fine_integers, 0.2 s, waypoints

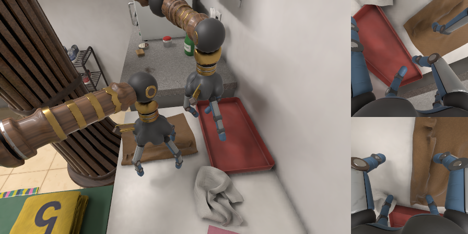R 640 -180 878, 7 -12 -99, 26 96 -10, 165, tips 0 -92 179, 92 0 178, 0 92 179, -92 0 179. L 761 -1 964, 0 0 -100, -76 -64 0, 26, tips 0 23 179, 146 0 158, 0 -23 179, -146 0 158. Base. Camera 834 -444 1419, -26 62 -74, 94 33 -5
63970,-18033,87777,3923,30240,-1743,16472,0,-9240,17867,9208,-15,17848,-16,9191,17861,-9224,24,17879,76075,-142,96418,-28471,13244,-25,2609,0,2285,17893,14578,1,15769,8,-2284,17904,-14558,-25,15797,0,0,0

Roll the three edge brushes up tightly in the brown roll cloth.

64166,-18497,87677,4259,30245,-1698,16502,0,-9242,17841,9231,-15,17845,-16,9231,17855,-9205,24,17925,76069,-134,96422,-28468,13243,-23,2589,0,2278,17894,14666,2,15752,17,-2271,17906,-14588,-26,15812,-1,-2,-4
